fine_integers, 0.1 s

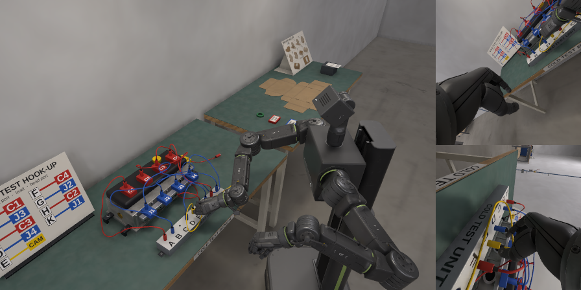R 602 99 86, 65 -49 -57, 66 75 11, 14, tips 12 20 104, 13 59 105, 6 36 59, -8 34 52, -18 33 48. L 380 427 234, 30 12 -95, -92 29 -25, 15, tips 13 -20 105, 13 -59 106, 6 -37 62, -8 -34 55, -18 -33 50. Base. Camera 491 1095 1137, 2 -82 -58, -100 -3 1
60156,9901,8592,8337,20311,-2923,1445,1200,2040,10409,1271,5882,10494,557,3608,5917,-829,3423,5201,-1839,3348,4763,38003,42702,23439,-16969,22587,-1237,1522,1252,-2010,10467,1282,-5876,10554,553,-3706,6173,-810,-3388,5523,-1826,-3264,5007,0,0,0

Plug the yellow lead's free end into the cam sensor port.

57355,9111,12024,9236,20685,-2384,1538,1211,1996,10411,1271,5883,10486,480,3600,6133,-829,3423,5401,-1819,3368,4832,38011,42678,23402,-16963,22583,-1221,1485,1263,-2017,10468,1277,-5865,10551,549,-3723,6103,-810,-3390,5536,-1730,-3235,4962,9,-4,3
